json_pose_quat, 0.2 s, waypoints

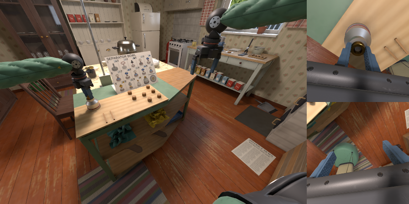R 602 -399 1054, 0 0 -100, 0 -100 0, 110. L 755 258 890, 0 0 -100, -64 -77 0, 30. Camera 139 -20 1262, 77 -18 -62, -23 -97 0
{"right": {"position": [0.602, -0.399, 1.054], "rotation": [0.001, -1.000, 0.000, 0.001], "gripper": 0.110}, "left": {"position": [0.755, 0.258, 0.890], "rotation": [0.002, 0.940, -0.341, -0.001], "gripper": 0.030}}

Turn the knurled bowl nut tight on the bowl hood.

{"left": {"position": [0.755, 0.258, 0.889], "rotation": [0.001, 0.942, -0.337, -0.001], "gripper": 0.040}}
